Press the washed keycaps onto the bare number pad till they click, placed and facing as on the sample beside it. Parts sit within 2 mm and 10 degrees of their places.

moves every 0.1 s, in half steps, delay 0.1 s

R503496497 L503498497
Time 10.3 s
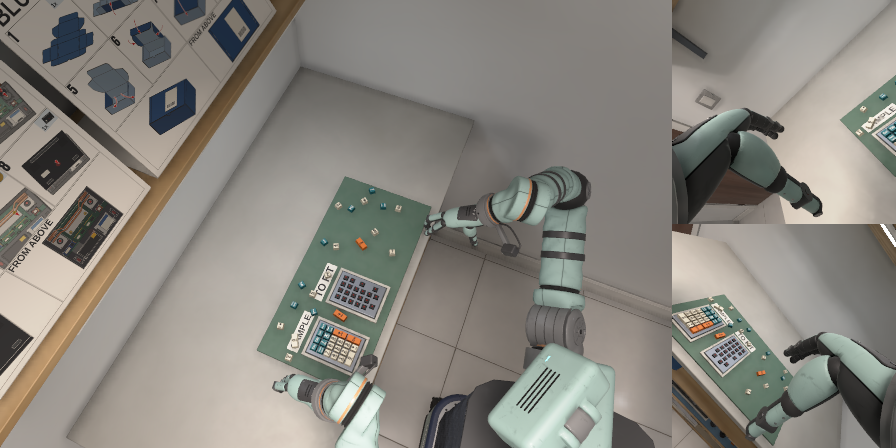C563 R557731361500600500405500530081t513490603i518589604m503590605e625732389 L483735283500600500595500470081t513510603i518411604m503410605e511731213

R503490497 L505490496e505490496
R505478496501500502500e502482499 L507476495501500502500e517462489
R509462495e506466498 L507460495e527440485
R510452494e507454495 L509448495e528432489
R507444495e502448495 L507444495e528436495
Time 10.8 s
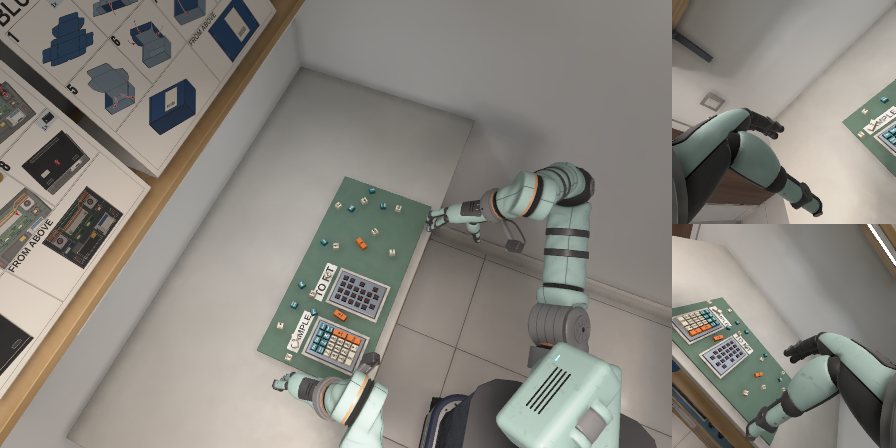C563 R558723360499600501405499530081t513490603i518589604m503590605e627726388 L484726283499600500595501470081t513510603i518411604m503410605e516718210

R501448497e500450496 L501448497e523444499
R499456496e505454496 L497458499e517452500
R499460496e509454496 L497462499e514456499
R499458498e509454496 L500460496e514456499
R501456497e505454496 L502458495e515456501
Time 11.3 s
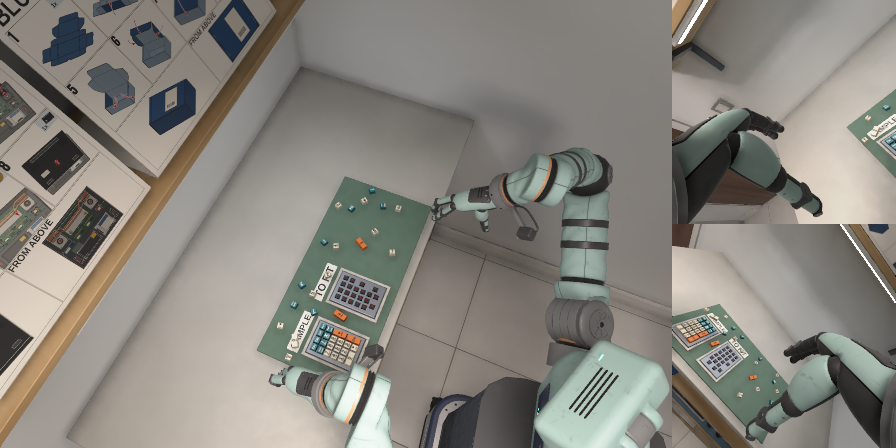C563 R558711360499600501405499530081t513490603i518589604m503590605e629712387 L484714283500600500595500470081t513510603i518411604m503410605e522703210

R500460496e503458497 L501462497e512460504
R499460498e503458497 L499462498e512460504
R497460499e501458497 L497462499e512460504
R497464497e502460499 L497466499e510464505
R497476497e506466500 L497478497e507470502
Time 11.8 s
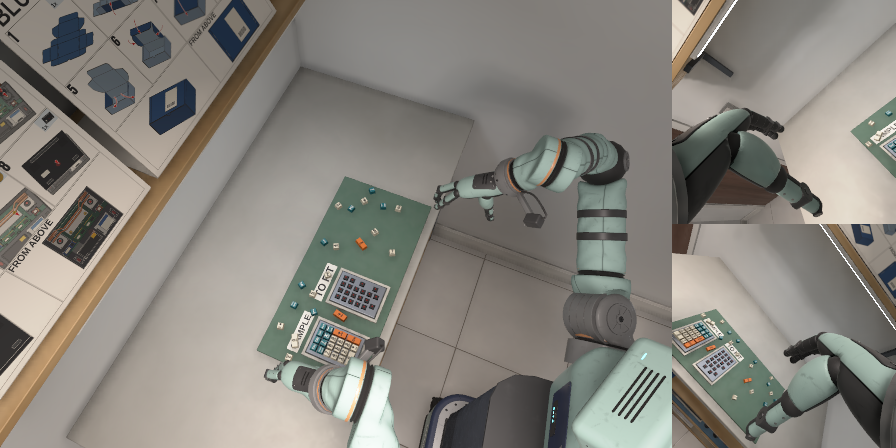C563 R557700360499600500405499530081t513490603i518589604m503590605e630700386 L483704283499600500595500470081t513510603i518411604m503410605e526691210

Re501482502 Le503486501
R499496498 L499498498
R499496498500500500500
hold
hold
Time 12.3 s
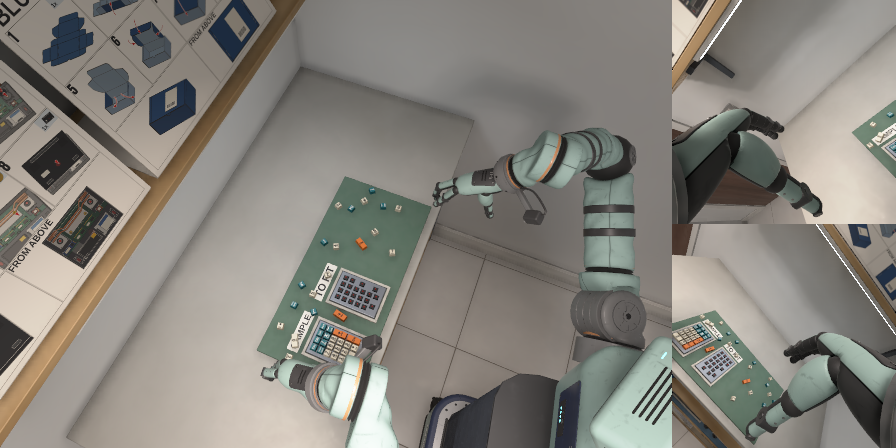C563 R556700361500600500405500530081t513490603i518589604m503590605e630698386 L483704283500600500595500470081t513510603i518411604m503410605e526689210

L504494494500500500500
B505502498
L505494496 B517505494
B530509490
B541512487
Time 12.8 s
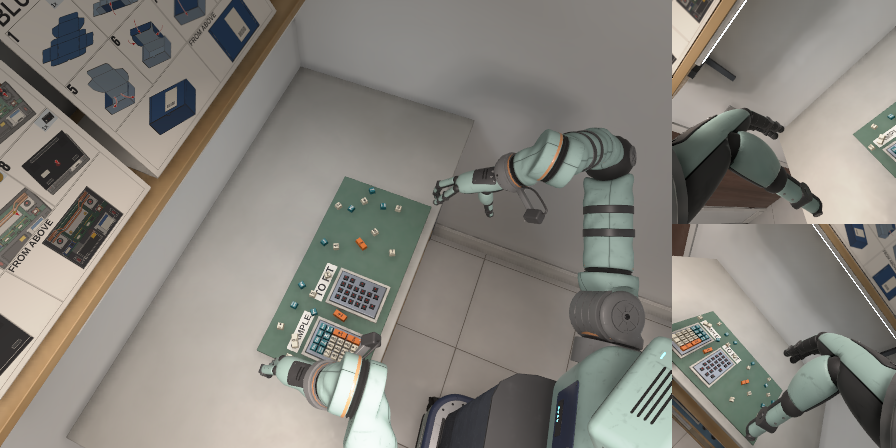C563 R554699361499600501405499532081t513490603i518589604m503590605e625698386 L479702285499600500595501468081t513510603i518411604m503410605e518689212

B549514484
B553515482
B552515482
R512494498500500500500 B548514484
B541511487
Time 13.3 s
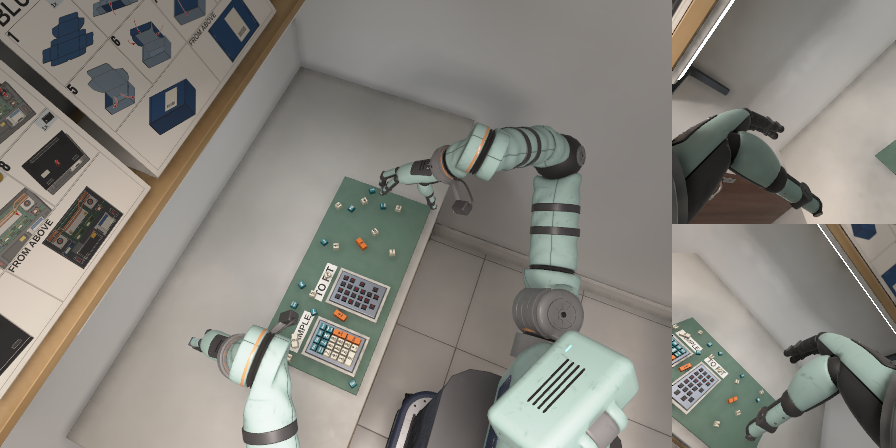C563 R527700368500600500407500538081t513490603i518589604m503590605e604698387 L448704296500600499592500462081t513510603i518411604m503410605e487689220

B531508490
B518505494
hold
hold
hold
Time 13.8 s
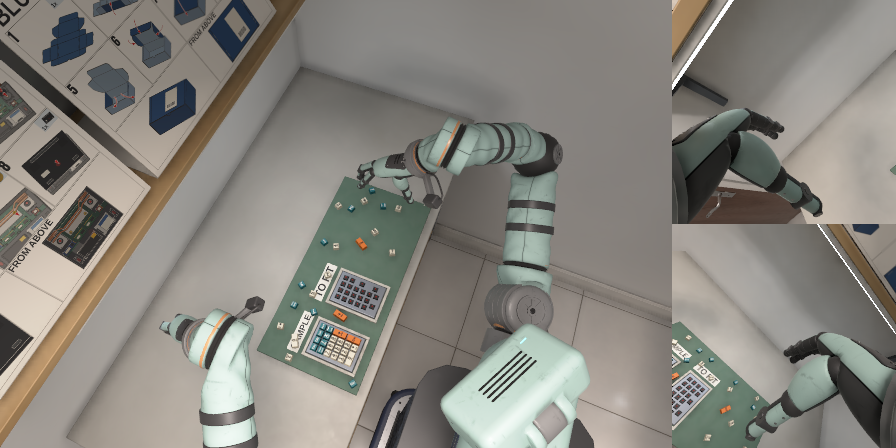C563 R522699370500600500408500540081t513490603i518589604m503590605e598698388 L441703300500600500592500460081t513510603i518411604m503410605e477688223

hold
hold
hold
hold
hold
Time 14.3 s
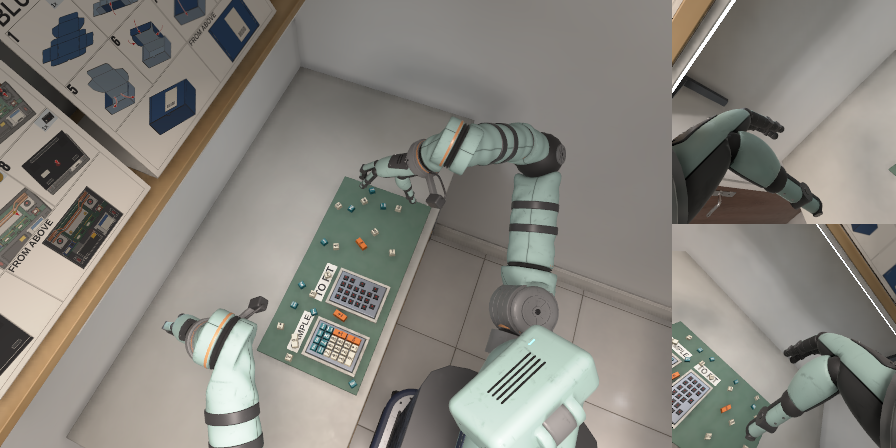C563 R521700370500600500408500540081t513490603i518589604m503590605e598698388 L440704300500600500592500460081t513510603i518411604m503410605e477689223

hold
hold
hold
Ri499500500m500489500
Ri497500500m500467492
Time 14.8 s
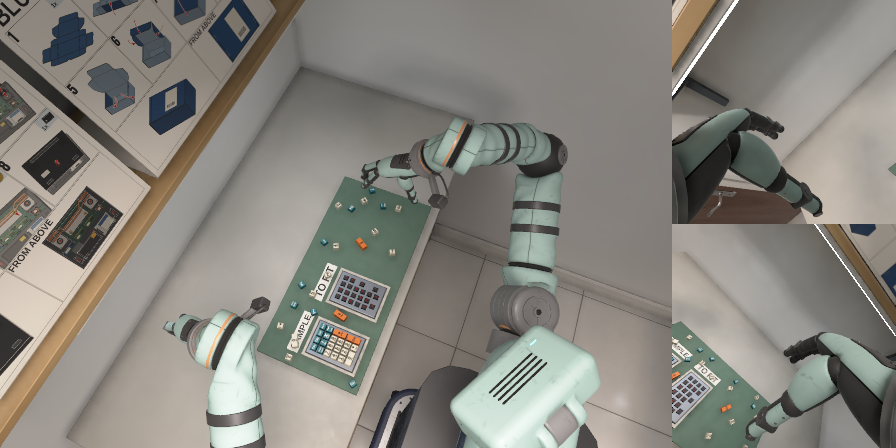C563 R522699370500600500408500540081t513490603i518589604m503587605e598698388 L441703300500600500592500460081t513510603i518411604m503410605e477689223

Ri496500500m501452473
Ri496500500m502461461
Rm502480466
hold
hold
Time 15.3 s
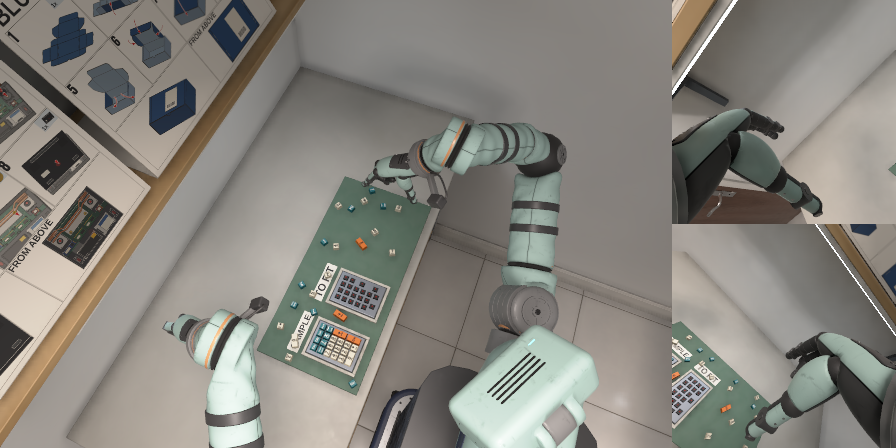C563 R522699370500600500408500540061t513489603i513588604m505537564e598698388 L441703300500600500592500460081t513510603i518411604m503410605e477689223

hold
R501512502500496500500t500504501i500495501
R500530506500490500500t500510501i500490501
R501554514500484500500t500512501i500488501
R502576523500476500500t500513500i500491499
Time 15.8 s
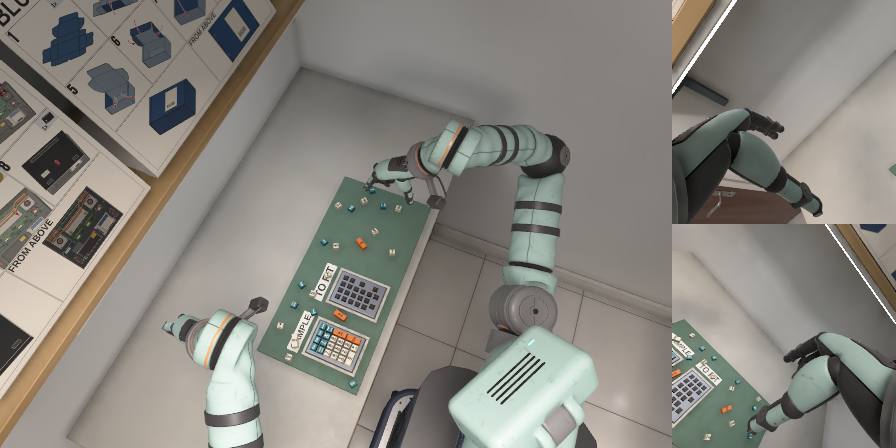C563 R522707372500600500406500533046t513498605i513577606m505537563e603701388 L441703300500600500592500460081t513510603i518411604m503410605e477689223

R502588527500472500500t500512500i500492499
R500592528501472502500t500512500i500490500
R498594529501472502500t500512500i500488500
R497594527500470500500t500507500i500492500m500500499
R499594526500470500500t500499500i500499500
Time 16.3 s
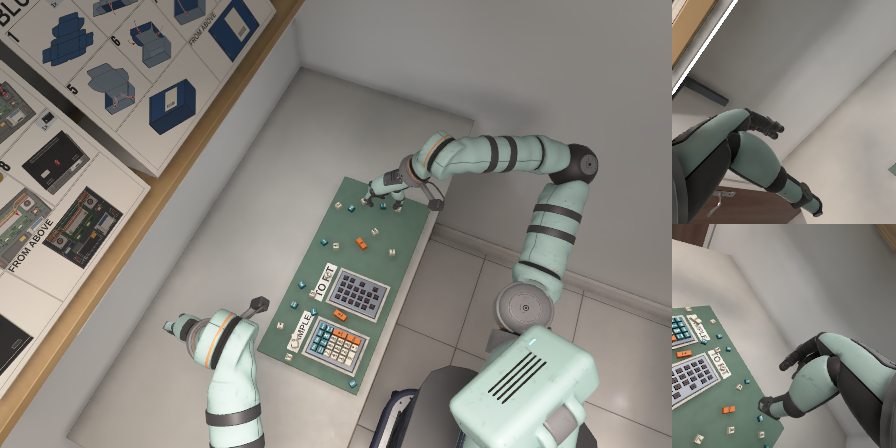C563 R521734381500600500400500506022t513515605i513562605m505537563e616704385 L441703300500600500592500460081t513510603i518411604m503410605e477689223

R500594528501470502500t500502500i500498500
R500594528501472502500t500504499i500494499
R500594528500472500500t501518496i502481495m500500498
R500594528500470500500t500501500i500499500m500500501
R500594528503470501500t499498501i499506501
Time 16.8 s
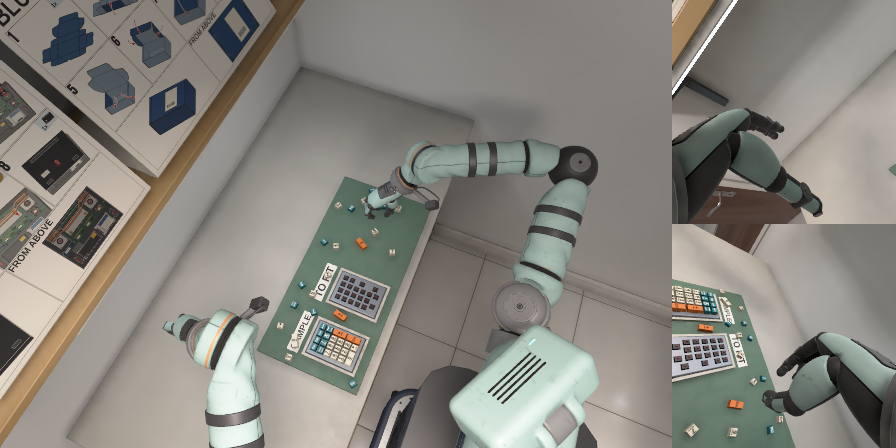C563 R521762389500600499403500477007t513524603i514551603m506537561e615707386 L441703300500600500592500460081t513510603i518411604m503410605e477689223

R500594528503470501500i499510502
R500594528502470499500t500497501
R499590526502472499500t500499500
R499584524501474502500
R500562517501480502500e463524514
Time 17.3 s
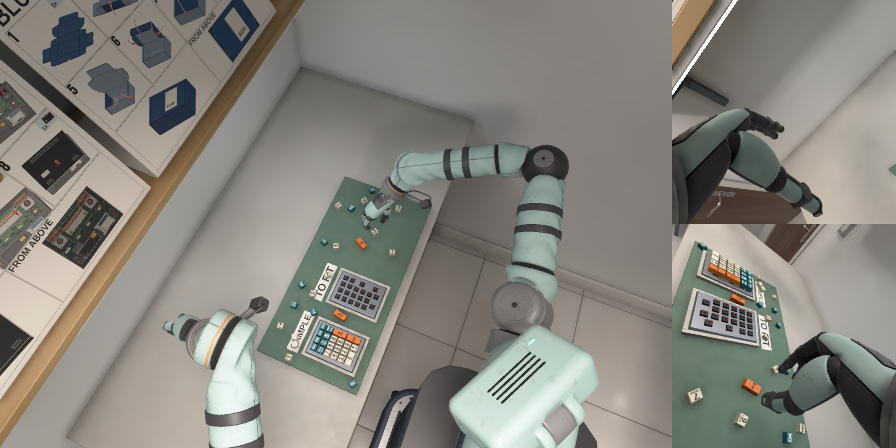C563 R521789397500600499412500452018t512518605i513561605m506537563e604715392 L441703300500600500592500460081t513510603i518411604m503410605e477689223

R502536510503488501500
R501512504
R501500497502498499500 L502498495
hold
hold
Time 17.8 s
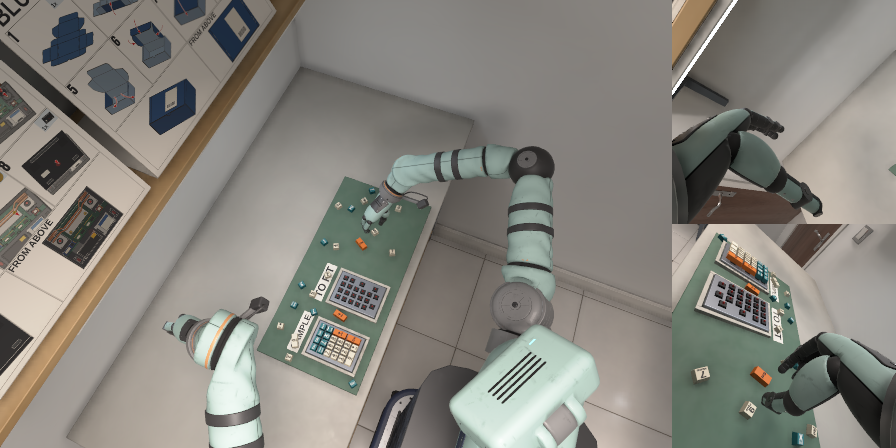C563 R521794399500600500415500447018t512518604i513561605m506537563e601717393 L441703300500600500592500460081t513510603i518411604m503410605e477689223

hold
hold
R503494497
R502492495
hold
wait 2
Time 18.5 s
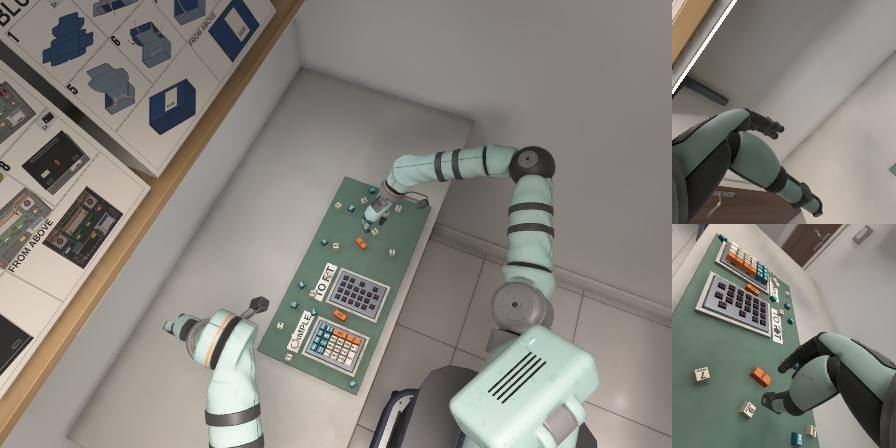C563 R521793399500600500415500447018t512518604i513561605m506537563e601716393 L441703300500600500592500460081t513510603i518411604m503410605e477689223

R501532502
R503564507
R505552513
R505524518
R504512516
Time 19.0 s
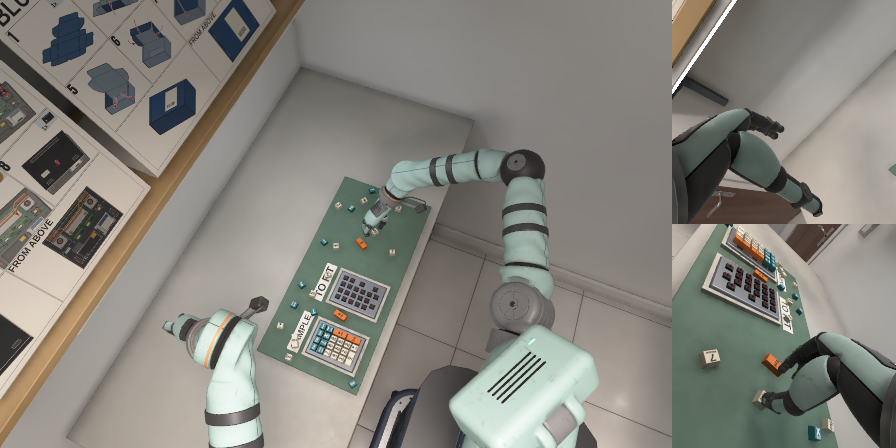C563 R521804402500600500415500447018t512518604i513561605m506537563e597722395 L441703301500600500592500460081t513510603i518411604m503410605e477689223

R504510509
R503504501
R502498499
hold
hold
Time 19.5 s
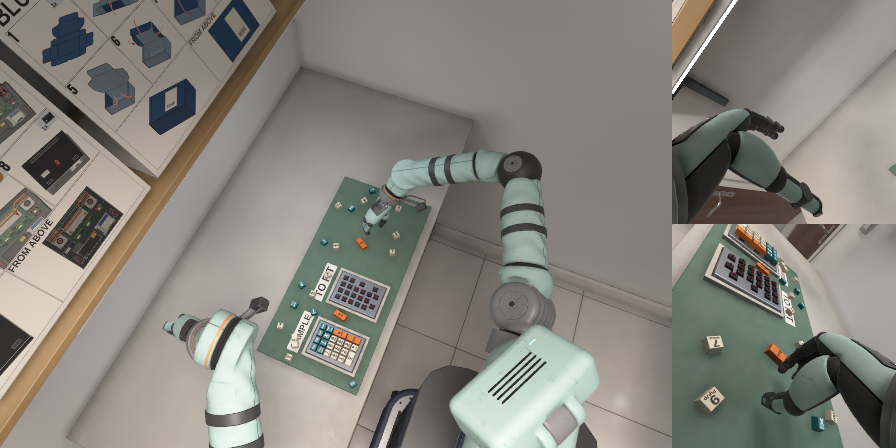C563 R522806404500600500415500447018t512518604i513561605m506537563e597723395 L441703300500600500592500460081t513510603i518411604m503410605e477689223

hold
R515478494500504500500
R531464492500508500500
R551480487500512500500
R565504485500516500500
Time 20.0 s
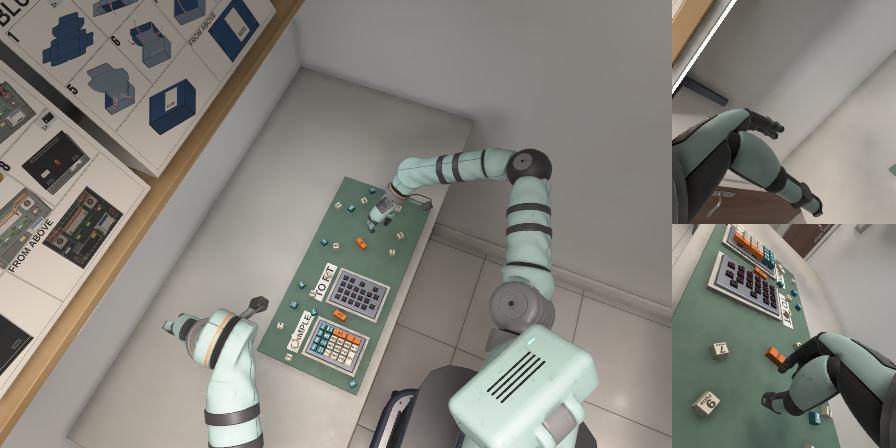C563 R528802403500600500412500452018t512518604i513561605m506537563e604718393 L441703300500600500592500460081t513510603i518411604m503410605e477688223

R556516489500514500500
R538518492500508500500
R518512495500504500500
hold
R501496497
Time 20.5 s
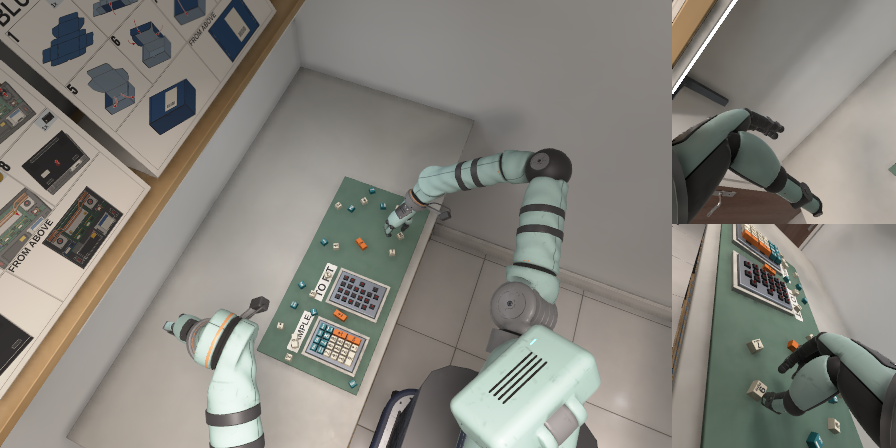C563 R537806401500600500409500459018t512518604i513561605m506537563e609716391 L441703300500600500592500460081t513510603i518411604m503410605e477689223

hold
hold
hold
R503484497500498500500
R505474496500496500500
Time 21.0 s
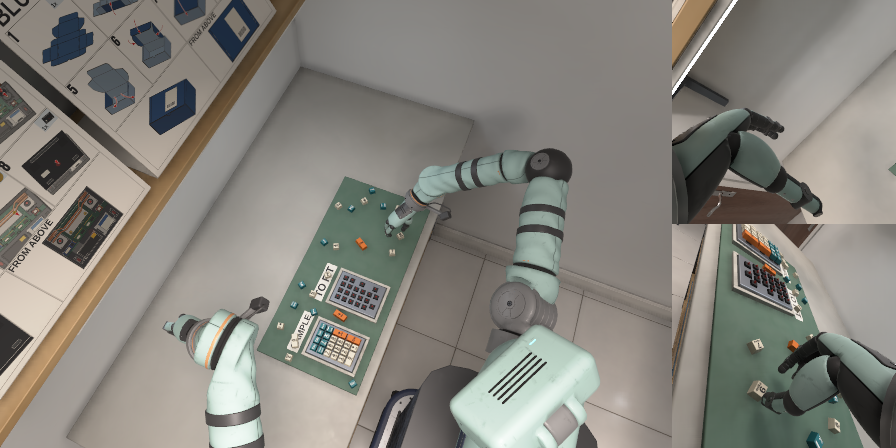C563 R537805401500600500409500458018t512518604i513561605m506537563e609715391 L441703300500600500592500460081t513510603i518411604m503410605e477689223

R509484496500492500500
R513502495500490500500
R513512495500492500500
R509512496500494500500
R504506499
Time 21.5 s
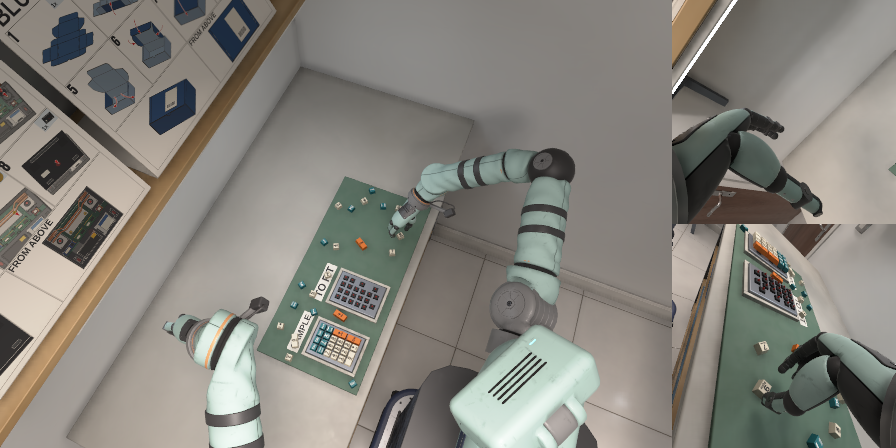C563 R540806400500600500412500452018t512518604i513561605m506537563e610715391 L441703300500600500592500460081t513510603i518411604m503410605e477689223

R501500497
hold
hold
R501508497t500503500i500498500
R503518497t500505500i500496500
R503516497t500505500i500496500
